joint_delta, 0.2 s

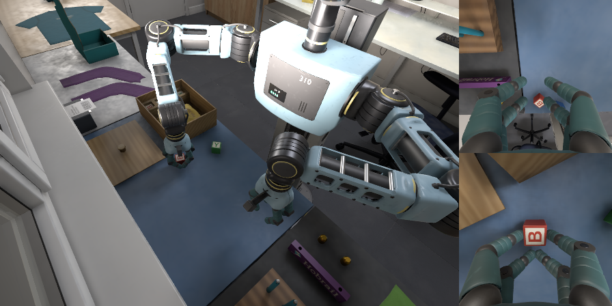R joints 93 54 -107 115 -94 76 91, 422 -193 34, 0 0 -100, -87 49 0, 31, tips 19 -24 131, 19 23 131, -19 6 131, -19 -7 131. L joints 99 51 -90 118 -82 93 -32, 411 163 156, 0 0 -100, -15 -99 0, 26, tips 19 21 131, 19 -21 131, -19 -21 131, -19 21 131. Torso joints 597. Base. Camera 690 259 716, -48 -41 -78, -69 73 4

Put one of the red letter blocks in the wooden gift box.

R501501501501501501500483t500511497i500483494m500484492r500515492 Lt500499500i500500500m500500500r500501500
